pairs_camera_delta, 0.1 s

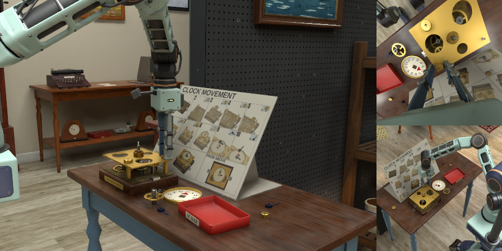R -65 72 1156, 0 98 20, -37 -19 91, 33. Base. Camera 395, 1 -98 -19

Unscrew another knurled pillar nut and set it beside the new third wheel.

position x=+0 y=+0 z=+0 rotation rx=-0.1 ry=+21.6 rz=+4.2 | base forward=+0 left=+0 turn_left=+0.0
